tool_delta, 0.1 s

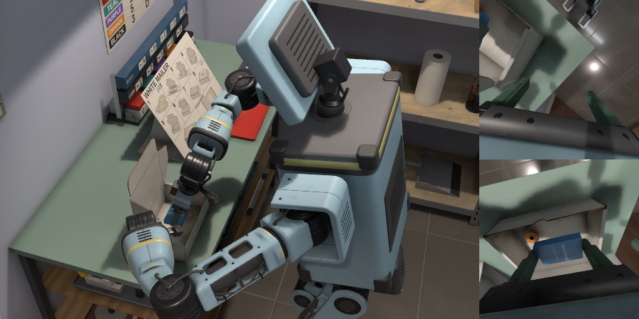R -171 1338 1209, -28 96 8, -27 0 -96, 83. L -230 1351 1018, 3 99 16, 16 15 -98, 110. Base. Camera 1447, 0 68 73, 100 -1 0

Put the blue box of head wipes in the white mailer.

R499509502499499500495 L500500500
